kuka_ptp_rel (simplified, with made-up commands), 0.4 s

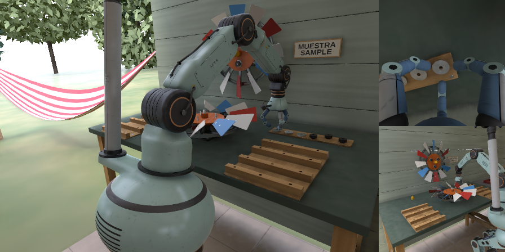R joints 7 40 76 2 53 -48, 573 -75 20, 0 0 -100, 77 64 1, 48, tips 0 -32 133, 28 16 133, -27 16 133. Torso joints 200. Base. Camera -472 -474 390, 70 64 -31, 66 -75 -6

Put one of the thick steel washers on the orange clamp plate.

PTP_REL {A1 0.14, A2 1.59, A3 0.06, A4 0.08, A5 -1.65, A6 -0.23}
GRIP(38.2)
SET_thumb({thumb_x 0.0, thumb_y 4.1, thumb_z 0.0})
SET_index({index_x -4.4, index_y -2.5, index_z -0.4})
SET_middle({middle_x 4.6, middle_y -2.4, middle_z -0.4})
